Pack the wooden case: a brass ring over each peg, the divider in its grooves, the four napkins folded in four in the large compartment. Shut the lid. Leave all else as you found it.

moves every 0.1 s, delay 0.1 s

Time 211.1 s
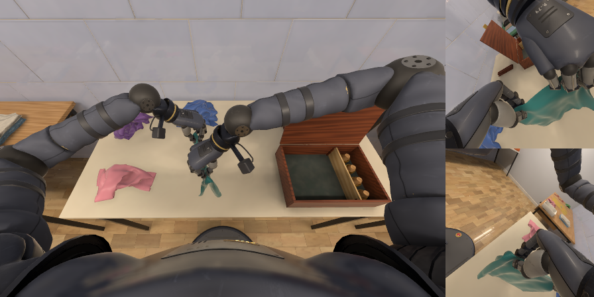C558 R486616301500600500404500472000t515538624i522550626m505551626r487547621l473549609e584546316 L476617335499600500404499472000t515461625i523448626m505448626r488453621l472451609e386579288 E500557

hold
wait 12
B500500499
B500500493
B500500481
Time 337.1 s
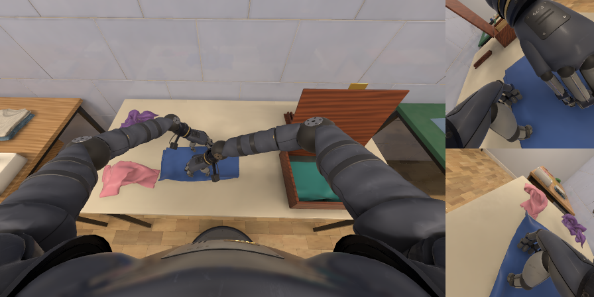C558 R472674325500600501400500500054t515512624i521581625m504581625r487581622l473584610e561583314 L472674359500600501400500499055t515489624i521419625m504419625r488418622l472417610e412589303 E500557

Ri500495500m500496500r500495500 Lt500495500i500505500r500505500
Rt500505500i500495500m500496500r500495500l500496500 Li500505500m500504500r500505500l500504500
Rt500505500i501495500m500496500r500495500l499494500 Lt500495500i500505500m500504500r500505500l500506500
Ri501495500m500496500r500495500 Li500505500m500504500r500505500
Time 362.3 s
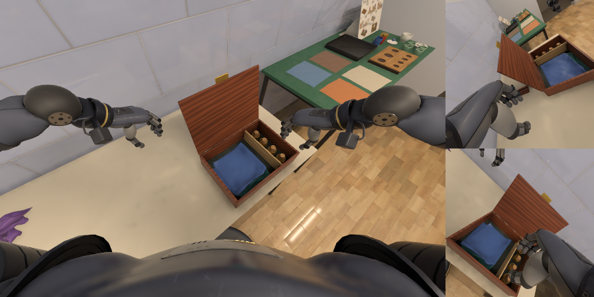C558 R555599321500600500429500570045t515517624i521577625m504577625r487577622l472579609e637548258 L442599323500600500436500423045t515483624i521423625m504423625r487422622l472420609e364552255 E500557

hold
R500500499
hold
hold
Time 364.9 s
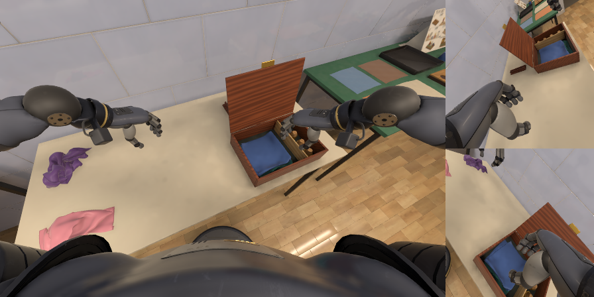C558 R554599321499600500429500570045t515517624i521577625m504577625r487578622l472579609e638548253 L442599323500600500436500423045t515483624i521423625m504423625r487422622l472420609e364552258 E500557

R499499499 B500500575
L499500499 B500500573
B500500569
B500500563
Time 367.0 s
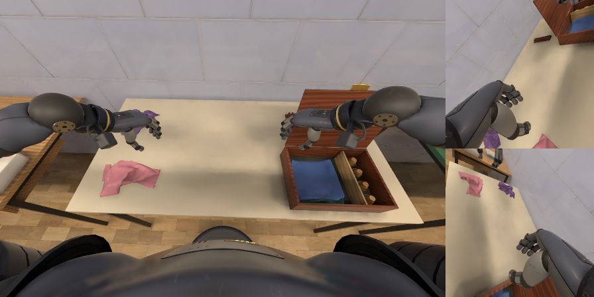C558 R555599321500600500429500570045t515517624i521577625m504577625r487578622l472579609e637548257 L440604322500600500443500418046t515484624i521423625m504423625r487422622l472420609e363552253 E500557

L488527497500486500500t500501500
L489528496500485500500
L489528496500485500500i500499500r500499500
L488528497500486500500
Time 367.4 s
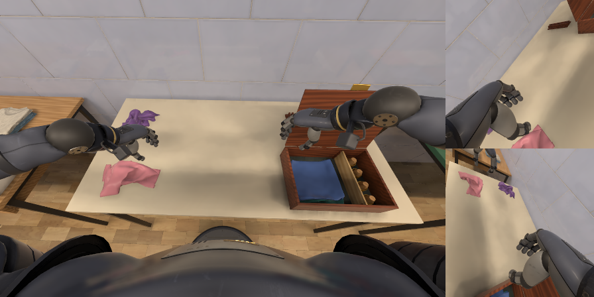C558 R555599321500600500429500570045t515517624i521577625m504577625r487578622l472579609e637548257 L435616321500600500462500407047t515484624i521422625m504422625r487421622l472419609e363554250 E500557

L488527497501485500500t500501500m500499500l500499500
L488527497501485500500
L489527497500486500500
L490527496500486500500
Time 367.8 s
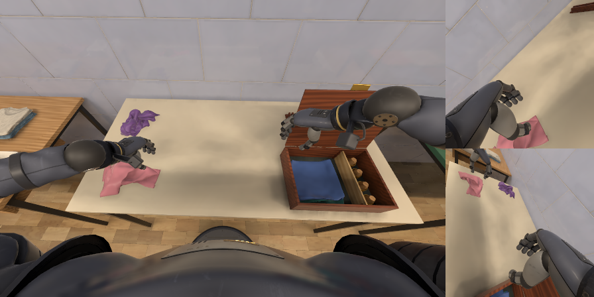C558 R555599321500600500429500570045t515517624i521577625m504577625r487578622l472579609e637548257 L429630319500600500486500401049t514485624i521421625m504421625r487421622l472419610e363557250 E500557

L490526496500487501500
L491524495500487501500
L492523494500488500500t501501500i500499500r500499500l501499500
L492522494500489500500
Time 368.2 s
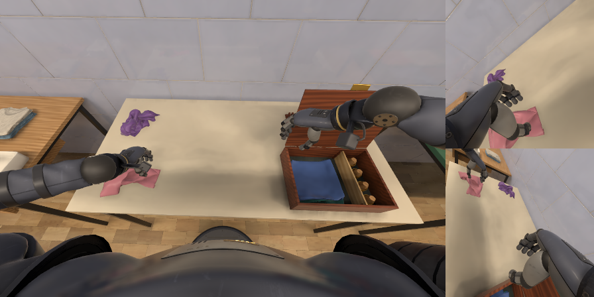C558 R555599321500600500429500570045t515517624i521577625m504577625r487578622l472579609e637548257 L425641317500600500506500400049t514485624i521421625m504421625r487421622l472419610e364561252 E500557

L493522493500489500500
L493522493499488500500e503509508
L492522494499488500500m500499500e504509509
L493521495500489500500
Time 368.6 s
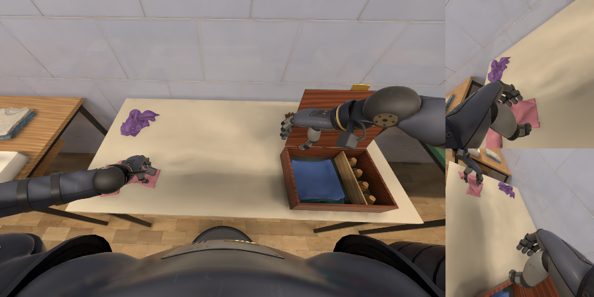C558 R555599321500600500429500570045t515517624i521577625m504577625r487578622l472579609e637548257 L422650314501600499524499403050t515486624i521420625m504421625r487420622l473418610e365565255 E500557

L493522493500489501500
L493521493500489501500
L493520494500490500500t500501500i500499500r500499500
L495516496500493500500
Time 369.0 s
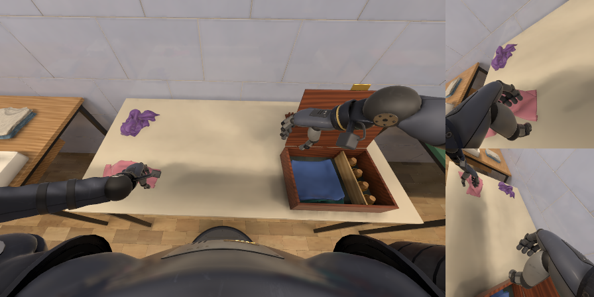C558 R555599321500600500429500570045t515517624i521577625m504577625r487578622l472579609e637548257 L419660312500600500540500408051t515486624i521420625m504420625r487420622l473418610e367571257 E500557

L497510497500495500500
hold
L500501500500499500500
L500500500
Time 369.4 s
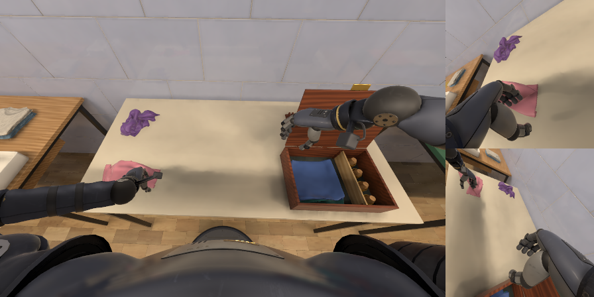C558 R555599321500600500429500570045t515517624i521577625m504577625r487578622l472579609e637548257 L418664311500600500546500411052t515487624i521420625m504420625r487419622l473418610e367573258 E500557

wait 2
L500503500
L500506499
L501510499
L501513499
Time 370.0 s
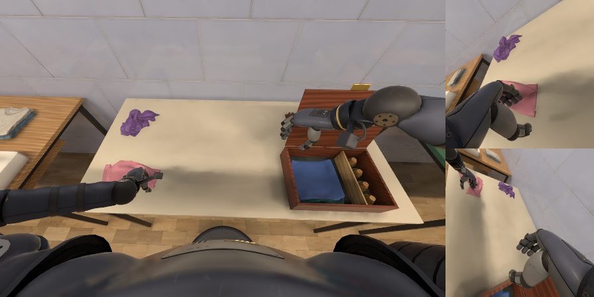C558 R555599321500600500429500570045t515517624i521577625m504577625r487578622l472579609e637548257 L418665310500600500546500411052t515487624i521420625m504420625r487419622l473418610e368573258 E500557

L501514499
L500513499
L500511499
L500509499
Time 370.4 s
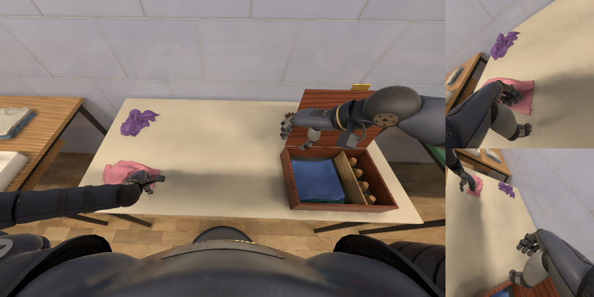C558 R555599321500600500429500570045t515517624i521577625m504577625r487578622l472579609e637548257 L418672310500600500546500411052t515487624i521420625m504420625r487419622l473418610e369577259 E500557

L500506500
L500504500
hold
hold
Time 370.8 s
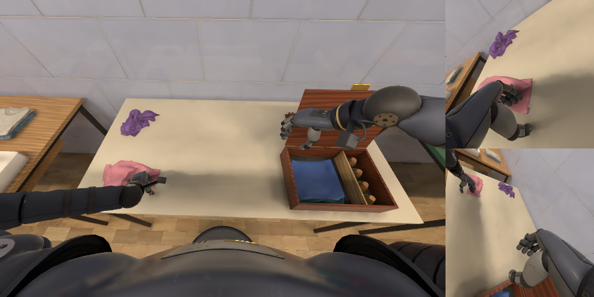C558 R555599321500600500429500570045t515517624i521577625m504577625r487578622l472579609e637548257 L418673310500600500546500411052t515487624i521420625m504420625r487419622l473418610e370578260 E500557

hold
Lt500495500i500505500m500504501r500505500l500503500
hold
Lt500495500i500505500m500504500r500505500l500503500
Lt500495500i500505500m500505500r500505500l500503500
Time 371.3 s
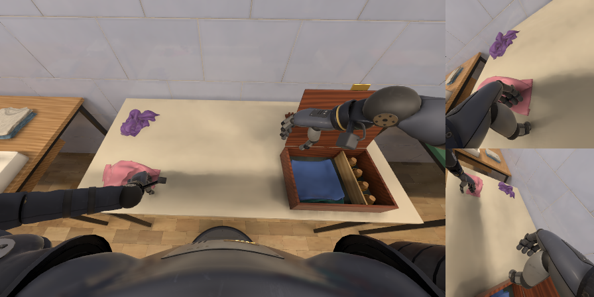C558 R555599321500600500429500570045t515517624i521577625m504577625r487578622l472579609e637548257 L418673310500600500546500411044t515483625i521424625m504424625r487424622l473421609e370578260 E500557

Li500505500r500505500l500503500
Lt500495500i500505500m500504500r500505500l500503500
Lt500495500i500505500m500504501r500505500l500503500
Lt500495500i500505500m500504501r500505500l500504500
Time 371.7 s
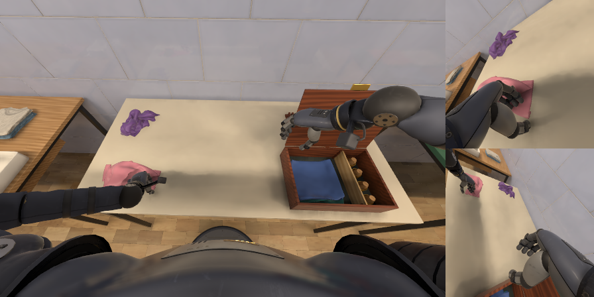C558 R555599321500600500429500570045t515517624i521577625m504577625r487578622l472579609e637548257 L418673310500600500546500411036t515480625i521429625m504429625r487430622l473424609e370578260 E500557

Lt500494499i500505500m500504500r500505500
Lt500494500i500505500m500505500r500505500l500504500
Lt500495500i500505500m500505500r500505500l500504500
Lt500496500i500505500m500504500r500505500l500505500
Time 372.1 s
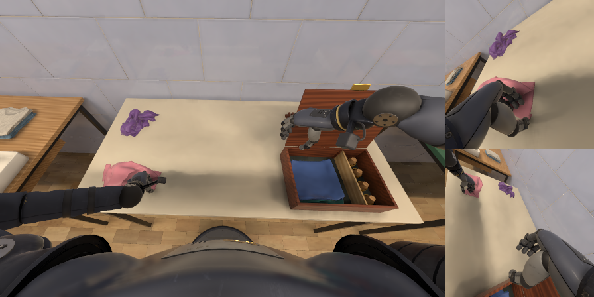C558 R555599321500600500429500570045t515517624i521577625m504577625r487578622l472579609e637548257 L418673310500600500546500411024t515474625i521435625m504435625r487437622l473429610e370578260 E500557

Lt500495500i500505500m500504500r500505500l500505500
Lt500494500i500505500m500504500r500505500l500505500
Lt500494500i500505500m500504500r500505500l500505500
Lt500493499i500505500m500504500r500505500l500506500
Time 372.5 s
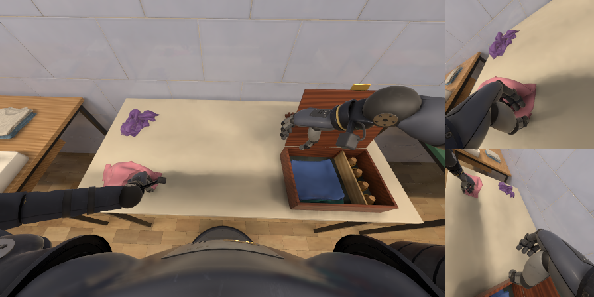C558 R555599321499600500429500570045t515517624i521577625m504577625r487578622l472579609e637548257 L418673310501600500546500411015t515471625i521441625m504440625r487443622l472436610e370578260 E500557

Lt500492499i500505500m500504500r500505500l500506500
Lt500492499i500505500m500504500r500506500l500506500
Li500505500m500504500r500506500l500506500
Lt500495500i500505499m500504500r500505500l500506500
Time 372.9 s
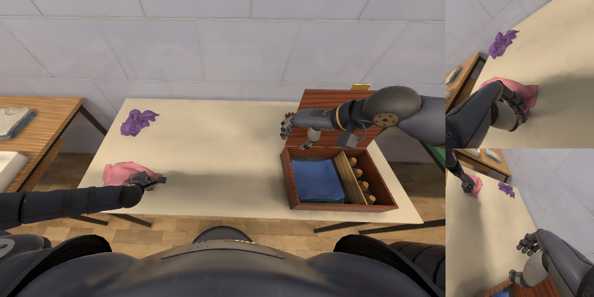C558 R555599321500600500429500570045t515517624i521577625m504577625r487578622l472579609e637548257 L418673310500600500546500411004t515464624i521447626m504444625r487449622l472442610e370578260 E500557

Lt500495500i500506499m500505500l500506500
Lt500494500l500506499
Lt500493500m500505501
Lt501492499m500505500
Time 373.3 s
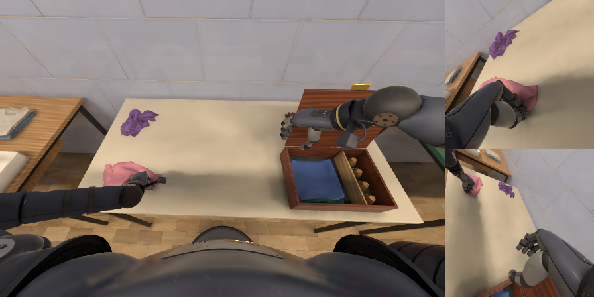C558 R555599321499600500429500570045t515517624i521577625m504577625r487578622l472579609e637548257 L418673310500600500546500411000t514461625i522449626m504449625r487453622l472450609e370578260 E500557

Lt501492499i499502499m500502500
Lt502485495i499507497m501502498
Lt503476490i498512495m501504497
Lt504467485i497517492m501509496
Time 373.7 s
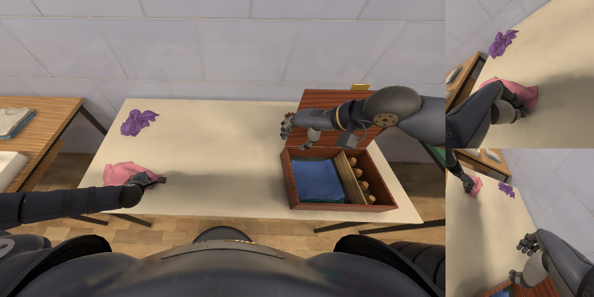C558 R555599321499600500429500570045t515517624i521577625m504577625r487578622l472579609e637548257 L418673310501600500546500411000t514457625i522451625m504452625r487453622l472451609e370578260 E500557

hold
hold
Lm501507496
hold
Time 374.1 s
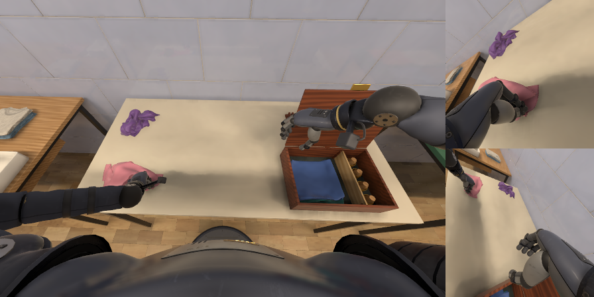C558 R555599321500600500429500570045t515517624i521577625m504577625r487578622l472579609e637548257 L418673310500600500546500411000t515453624i523451625m505453625r487453622l472451609e370578260 E500557

hold
Lm500508496
L500502500
L500500500
L500496500
L500491500
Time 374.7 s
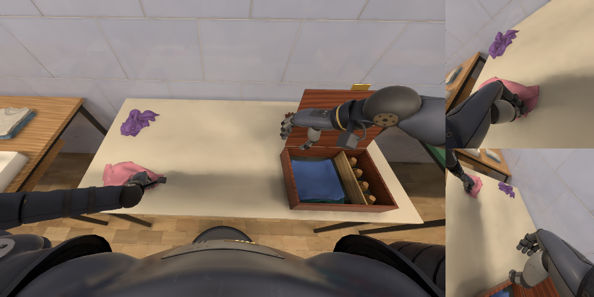C558 R555599321500600500429500570045t515517624i521577625m504577625r487578622l472579609e637548257 L418673310500600500546499411000t514451623i523452625m503454625r487453622l472451609e370578260 E500557

L501487500e497491501
L501486500i496516492
L501489501
L501493501
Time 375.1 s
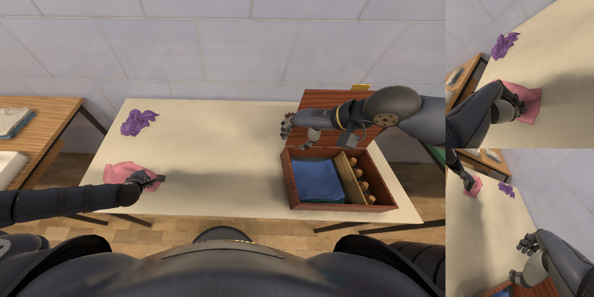C558 R555599321500600500429500570045t515517624i521577625m504577625r487578622l472579609e637548257 L418668310500600500546500411000t513450623i523452625m503454625r487453622l472451609e369575260 E500557

L500496500t502506501i499498500m501496500r500496500l501496500
hold
Lt502506501
Lt502498498i500506498m501499500
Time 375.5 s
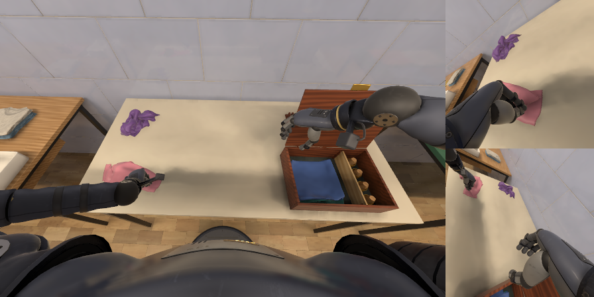C558 R555599321500600500429500570045t515517624i521577625m504577625r487578622l472579609e637548257 L419666310500600500546500411000t514452623i522447626m503452624r487449622l473448609e368574259 E500557

Lt501500499i500505499m500499501
Lt500503500i500503499m500498501
Lm499498501
Li500501500
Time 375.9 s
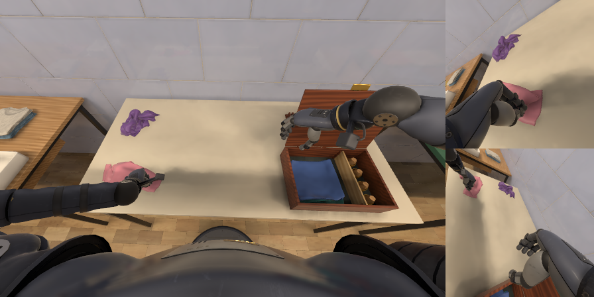C558 R555599321500600500429500570045t515517624i521577625m504577625r487578622l472579609e637548257 L419666310500600500546500411000t514452622i523448626m504452624r487449622l473447609e368574259 E500557

Lt500502500
L500500500500503500500t499502500
L500499500500506500500i500501500m499497502
L499499500500509500500t499505500i500499500m499495502r500499500l500499500
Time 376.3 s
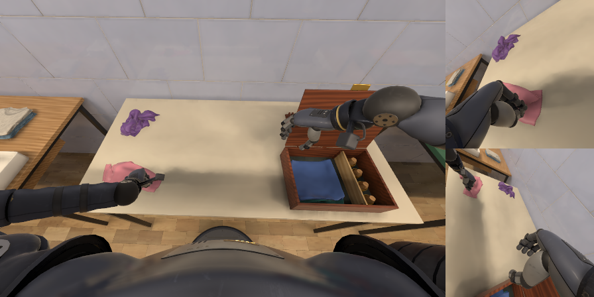C558 R555599321500600500429500570045t515517624i521577625m504577625r487578622l472579609e637548257 L419666310500600500544500410000t514453622i523448626m503452624r487449622l473447609e368574259 E500557

L498499500500513500500t499508501i500497501m499494502r500498500l500497500
L498499500500516500500t499514501i501491501m499489502r500493500l499493500
L498499499500516500500t500509501i501491502m499494501r500496500l500496500
L498500499500516500500t500508501i500491500m500493500r500493500l500493500
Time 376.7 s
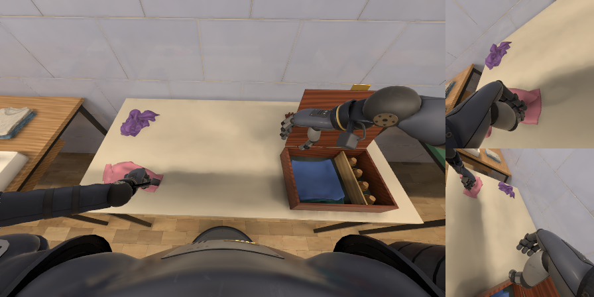C558 R555599321500600500429500570045t515517624i521577625m504577625r487578622l472579609e637548257 L418666310500600499527499404000t513461622i523446627m502446626r487446622l473444609e366570256 E500557

L498500499500516500500t501503501i500493500r500496500l500496500
L498499500500516500500t501504501i499492500m501495500r500495500l500495500
L498499500500517499500i499497499m501497500r500497500l500497500
L498499499500517499500t501503501i499498499m501497500r500496500l500496500
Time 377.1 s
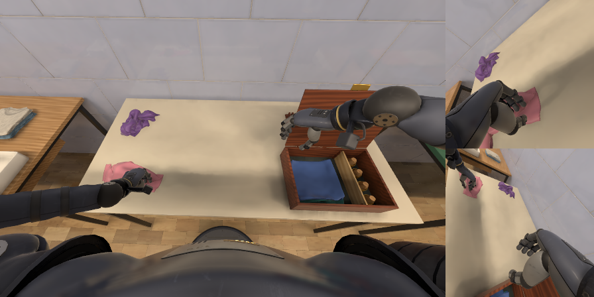C558 R555599321500600500429500570045t515517624i521577625m504577625r487578622l472579609e637548257 L417666310499600499502499400015t513468623i523438627m502439626r487439622l472437609e365567252 E500557

L498499499500516500500m501498499
L498499500500516500500t501503500i499497499m501497499r500496500l500496500
L499499500500516500500
L498499500500516500500t501502500i499497499m500497500r500497500l500497500
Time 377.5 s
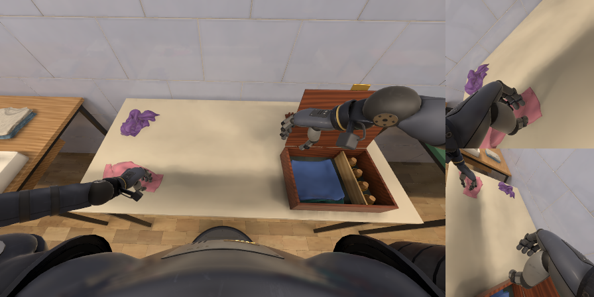C558 R555599321500600500429500570045t515517624i521577625m504577625r487578622l472579609e637548257 L416665310500600499477499403021t514471624i522435626m504435625r487435622l472433609e364563250 E500557

L498500499500516500500t500503500i500497500m500497500r500497500l500497500
L498500499500516500500i500497500m500497500r500497500l500497500
L498499499500516499500t500504500i500497500m500497500r500496500l500496500
L499499500500517499500i500497500m500497500
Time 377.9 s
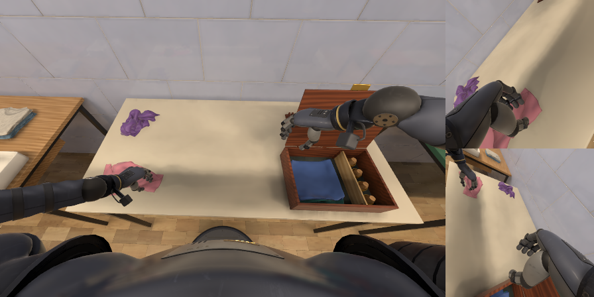C558 R555599321500600500429500570045t515517624i521577625m504577625r487578622l472579609e637548257 L416665310499600499454499411028t515475624i521432625m504431625r487431622l472429609e363561249 E500557

L499499500500516500500
L499499501500510500500
hold
Le500503497
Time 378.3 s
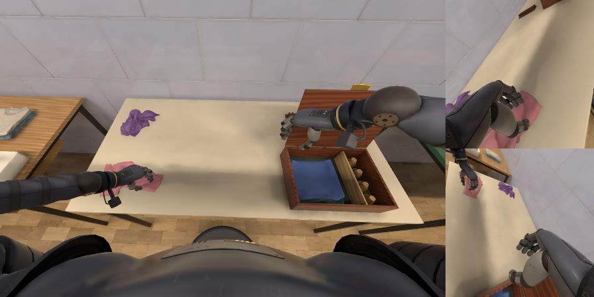C558 R555599321500600500429500570045t515517624i521577625m504577625r487578622l472579609e637548257 L415665310500600500436500423033t515477624i521429625m504429625r487428622l472427609e363557253 E500557

hold
Le500505494
hold
Le500505494
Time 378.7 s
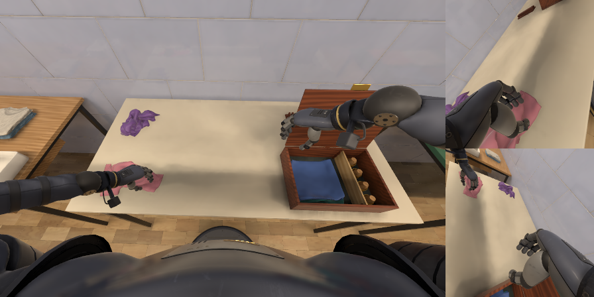C558 R555599321500600500429500570045t515517624i521577625m504577625r487578622l472579609e637548257 L415665310500600500436500423034t515477624i521429625m504429625r487428622l472427609e363559251 E500557

hold
Le500505494
hold
Le500505494
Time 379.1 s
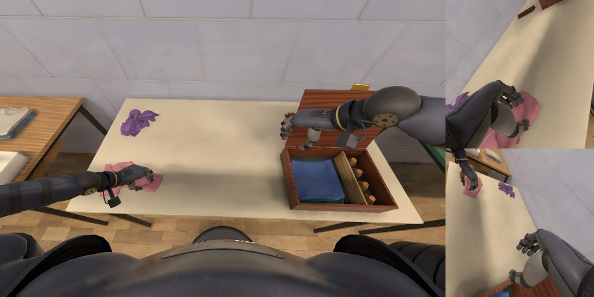C558 R555599321500600500429500570045t515517624i521577625m504577625r487578622l472579609e637548257 L415665310500600500436500423034t515477624i521429625m504429625r487428622l472426609e363560249 E500557

hold
Le500505493
hold
Le500505494
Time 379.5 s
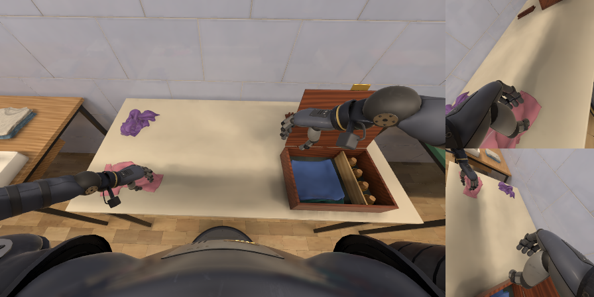C558 R555599321500600500429500570045t515517624i521577625m504577625r487578622l472579609e637548257 L415665310500600500436500423034t515477624i521429625m504429625r487428622l472426609e363562247 E500557

hold
Le500505493
hold
L499501499500501501500t500502500i500498500m500498500r500498500l500498500e500504494
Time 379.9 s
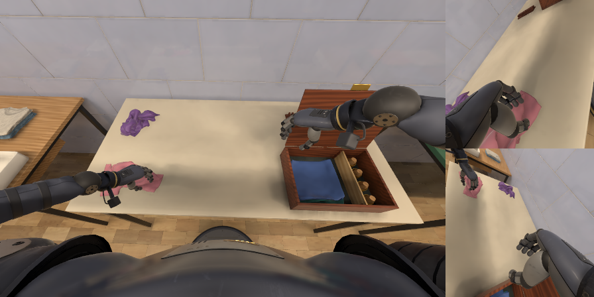C558 R555599321500600500429500570045t515517624i521577625m504577625r487578622l472579609e637548257 L415665309500600499436500423034t515477624i521429625m504429625r487428622l472426609e363565244 E500557

L498499501500507501500e501505498
L498500499500513500500t500504500i500497500m500497500r500497500l500497500
L499499500500516499500
L499499500500517500500t500504500i500497500m500497500r500497500l500497500
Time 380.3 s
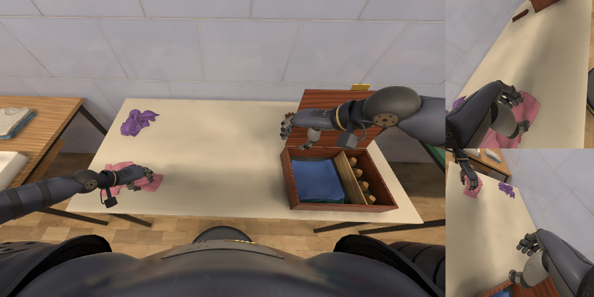C558 R555599321500600500429500570045t515517624i521577625m504577625r487578622l472579609e637548257 L414665310499600500426499432039t515480624i521426625m504426625r487426622l472424609e363566244 E500557

L499499500500517500500
L498499500500517500500t500503500i500497500m500497500r500496500l500496500
L498499500501517500500
L499499500501516499500t501503500i500496500m500497500r501497500l500496500
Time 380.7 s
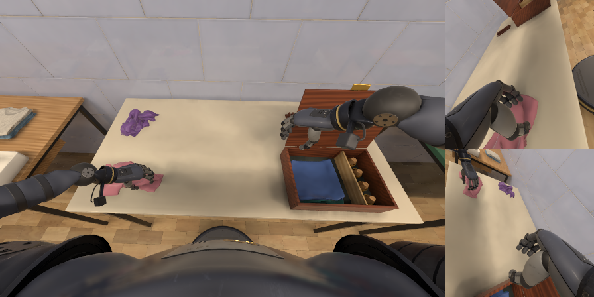C558 R555599321500600500429500570045t515517624i521577625m504577625r487578622l472579609e637548257 L414664309499600500412499453046t514484624i521423625m504423625r487422622l472420609e364568245 E500557

L498499499500516500500i500497500
L498499499500516500500t500504500i500497500m500497500r500497500l500497500
L499500500500517500500i500498500m500497500
L498500500499517500500t500504500i500497500m500496500r500496500l500497500
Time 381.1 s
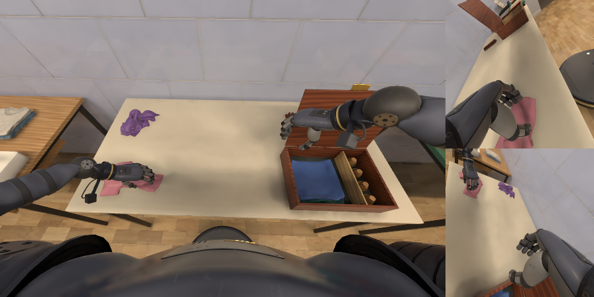C558 R555599321500600500429500570045t515517624i521577625m504577625r487578622l472579609e637548257 L413664309500600500404500474051t515486624i521420625m504420625r488420622l472417609e365571246 E500557

L498499500499516500500
L498499500500514501500t500502500i500497500
L499499500500511501500l501499500
L499500499500507500500i500499500
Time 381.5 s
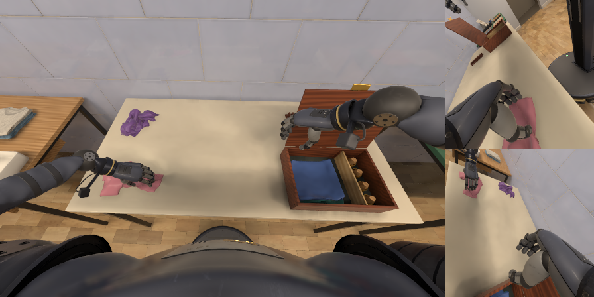C558 R555599321500600500429500570045t515517624i521577625m504577625r487578622l472579609e637548257 L412664309499600500400499498058t515490624i521417625m504416625r488416622l472414609e366575249 E500557

L499500500500504500500
L500500500
hold
hold
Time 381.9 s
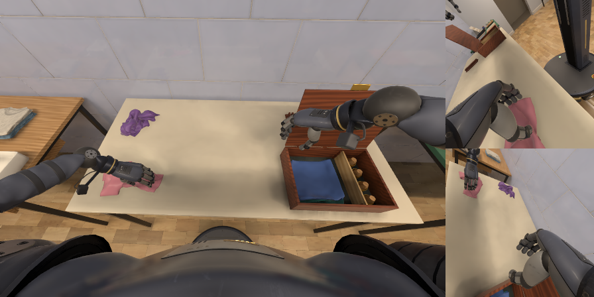C558 R555599321500600500429500570045t515517624i521577625m504577625r487578622l472579609e637548257 L412664309499600500400499505059t515490624i521416625m504416625r488416622l473413609e367576250 E500557

L501503500i500501500l500501500
L502506500t500498500i500503500m500502500r500502500l500503500
L503510501t500493500e502504504
L503513501t500498500
L503514501
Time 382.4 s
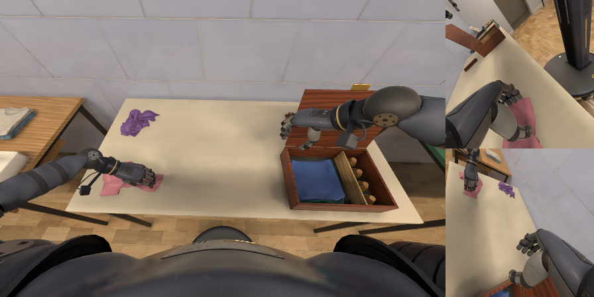C558 R555599321500600500429500570045t515517624i521577625m504577625r487578622l472579609e637548257 L413666309499600500400499505055t515488624i521418625m504418625r488417622l473416609e367577251 E500557

L503513500
L501510500
L500509500
L500507500
